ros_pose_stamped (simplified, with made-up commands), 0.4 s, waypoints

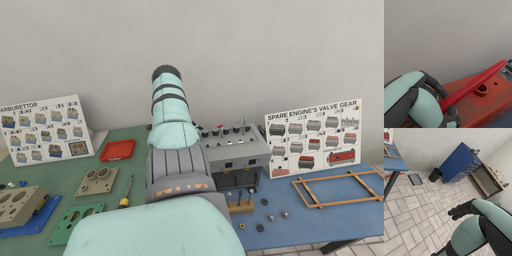R 456 -326 1073, 0 0 -100, 98 21 0, 81, tips 13 -10 103, 18 89 104, 3 90 105. L 190 668 802, 66 -34 -68, -29 -94 19, 4, tips 15 -27 90, 15 -49 90, 5 -38 52. Base. Head 80 39. Camera 81 85 1365, 5 77 -64, 97 -18 -14
right_pose: {position: {x: 0.4559, y: -0.3260, z: 1.0734}, orientation: {x: 0.628, y: 0.779, z: -0.001, w: 0.001}}
right_gripper: {position: 0.0806}
right_thumb: {thumb_x: 0.0127, thumb_y: -0.0104, thumb_z: 0.1033}
right_index: {index_x: 0.0178, index_y: 0.0891, index_z: 0.1042}
right_middle: {middle_x: 0.0034, middle_y: 0.0896, middle_z: 0.1052}
left_pose: {position: {x: 0.1904, y: 0.6683, z: 0.8022}, orientation: {x: 0.910, y: -0.098, z: 0.376, w: 0.145}}
left_gripper: {position: 0.0038}
left_thumb: {thumb_x: 0.0153, thumb_y: -0.0272, thumb_z: 0.0897}
left_index: {index_x: 0.0153, index_y: -0.0494, index_z: 0.0903}
left_middle: {middle_x: 0.0055, middle_y: -0.0376, middle_z: 0.0523}
base: {forward: 0.0000, left: 0.0000, turn_left: 0.000}
head: {pan: 1.389, tilt: 0.673}

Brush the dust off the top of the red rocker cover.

right_pose: {position: {x: 0.4556, y: -0.3260, z: 1.0736}, orientation: {x: 0.628, y: 0.779, z: 0.000, w: 0.001}}
right_thumb: {thumb_x: 0.0126, thumb_y: -0.0102, thumb_z: 0.1033}
right_index: {index_x: 0.0178, index_y: 0.0890, index_z: 0.1043}
right_middle: {middle_x: 0.0034, middle_y: 0.0894, middle_z: 0.1053}
left_pose: {position: {x: 0.2048, y: 0.6650, z: 0.8027}, orientation: {x: 0.906, y: -0.108, z: 0.380, w: 0.151}}
left_gripper: {position: 0.0000}
left_thumb: {thumb_x: 0.0172, thumb_y: -0.0460, thumb_z: 0.0788}
left_index: {index_x: 0.0194, index_y: -0.0325, index_z: 0.0793}
left_middle: {middle_x: 0.0054, middle_y: -0.0377, middle_z: 0.0523}
base: {forward: 0.0000, left: 0.0001, turn_left: 0.000}
